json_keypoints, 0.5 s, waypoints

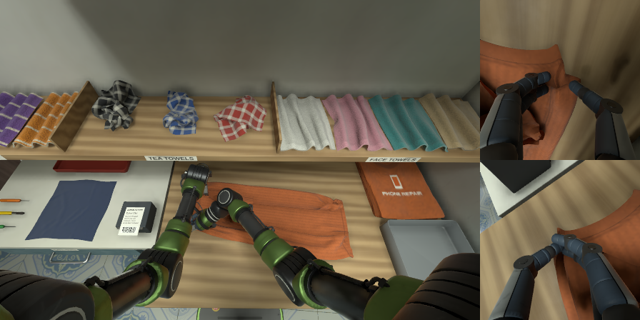R 427 200 32, 17 59 -79, 89 -44 -14, 0, tips 0 -1 144, 12 -4 144, -12 9 146. L 600 166 19, 1 3 -100, 100 6 1, 29, tips 0 23 145, 12 -22 147, -12 -25 146. Base. Head 0 54. Camera 106 1 933, 58 0 -81, 0 -100 0
{"right": {"points": [406.6, 128.7, 126.1, 418.6, 204.2, 33.1, 436.3, 195.4, 30.4], "thumb": [0.0, -1.3, 144.0], "index": [11.5, -3.6, 143.7], "middle": [-11.5, 9.1, 145.9]}, "left": {"points": [598.6, 162.4, 139.3, 624.2, 167.4, 19.7, 575.2, 164.3, 19.1], "thumb": [0.0, 22.7, 145.5], "index": [11.5, -22.1, 146.5], "middle": [-11.5, -24.8, 146.4]}, "base": [0.0, 0.0, 0.000], "head": [-0.001, 0.951]}

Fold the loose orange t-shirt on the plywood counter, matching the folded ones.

{"right": {"points": [405.8, 129.2, 125.6, 417.8, 204.8, 32.6, 435.6, 195.9, 29.9], "thumb": [0.0, 28.4, 122.1], "index": [11.5, -22.7, 131.0], "middle": [-11.5, -18.9, 131.1]}, "left": {"points": [598.5, 162.6, 136.0, 615.5, 167.3, 16.2, 582.4, 165.2, 16.0], "thumb": [0.0, 13.8, 145.4], "index": [11.5, -13.3, 146.6], "middle": [-11.5, -17.3, 146.5]}, "base": [0.0, -0.3, 0.000], "head": [0.013, 0.951]}
